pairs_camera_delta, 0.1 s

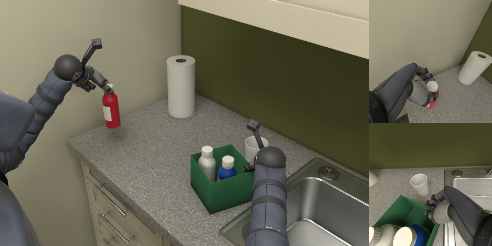R 190 133 1094, -47 37 80, 81 -16 56, 0, tips 16 38 124, 25 53 126, 7 53 126, -10 42 57, -22 42 52. L -251 -115 1216, 55 47 69, 52 45 -72, 25, tips 14 -25 124, 23 -65 125, 5 -66 125, -10 -43 56, -22 -42 51. Camera 799, -1 -85 -53

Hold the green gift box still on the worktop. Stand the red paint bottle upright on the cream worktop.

R: position x=-1 y=+1 z=+1 rotation rx=-0.1 ry=-0.1 rz=-0.1 thumb thumb_x=+0 thumb_y=+7 thumb_z=-2 index index_x=-2 index_y=-6 index_z=-2 middle middle_x=+0 middle_y=-2 middle_z=-1 ring ring_x=+0 ring_y=+0 ring_z=+0 little little_x=+0 little_y=+0 little_z=+0 | L: position x=-14 y=+33 z=+27 rotation rx=-0.5 ry=-0.7 rz=-0.1 grip=-15 thumb thumb_x=+2 thumb_y=-21 thumb_z=-6 index index_x=-1 index_y=+10 index_z=-3 middle middle_x=+0 middle_y=+11 middle_z=-4 ring ring_x=+0 ring_y=+0 ring_z=+0 little little_x=+1 little_y=+0 little_z=+0
